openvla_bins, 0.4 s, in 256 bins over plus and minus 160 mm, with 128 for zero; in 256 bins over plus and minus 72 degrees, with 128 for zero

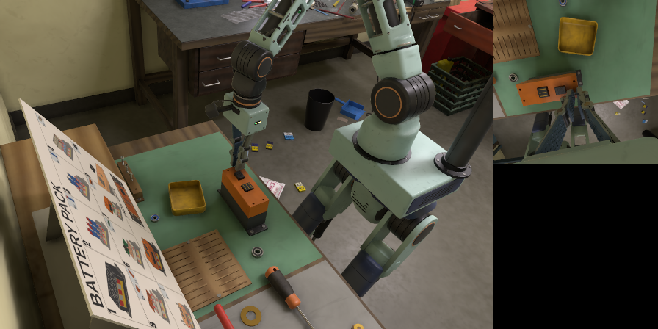R -22 -9 1022, -12 73 67, -59 -59 55, 8. Base. Camera 795, 11 -74 -67

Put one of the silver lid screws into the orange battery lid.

128 129 129 124 150 149 0 128 128 128
